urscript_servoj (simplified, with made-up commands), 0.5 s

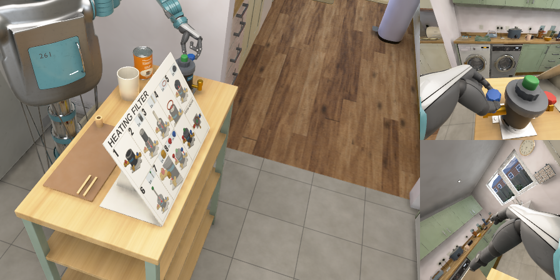R joints 47 71 19 117 -104 67 -81, 415 -378 526, 66 75 -6, 75 -65 14, 96, tips 15 -12 123, 21 106 124, 4 106 125. L joints 91 126 -96 131 65 -33 82, 333 494 132, 52 -43 -74, -64 -77 0, 17, tips 14 -25 124, 15 -69 125, 6 -45 63. Torso joints 454. Base. Camera 1568 -367 1126, -55 45 -70, 57 82 8
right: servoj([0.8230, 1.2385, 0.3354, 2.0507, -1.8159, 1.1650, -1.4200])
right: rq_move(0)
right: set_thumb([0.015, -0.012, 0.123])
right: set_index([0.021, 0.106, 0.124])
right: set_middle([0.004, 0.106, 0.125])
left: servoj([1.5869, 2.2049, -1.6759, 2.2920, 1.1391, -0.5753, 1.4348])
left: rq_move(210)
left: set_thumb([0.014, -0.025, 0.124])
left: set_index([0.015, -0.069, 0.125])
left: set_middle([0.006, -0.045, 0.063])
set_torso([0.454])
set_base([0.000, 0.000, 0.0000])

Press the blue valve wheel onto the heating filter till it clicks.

left: servoj([1.5982, 2.2059, -1.7019, 2.3026, 1.0919, -0.5765, 1.4721])
left: rq_move(249)
left: set_thumb([0.019, -0.059, 0.111])
left: set_index([0.021, -0.035, 0.111])
left: set_middle([0.006, -0.044, 0.064])
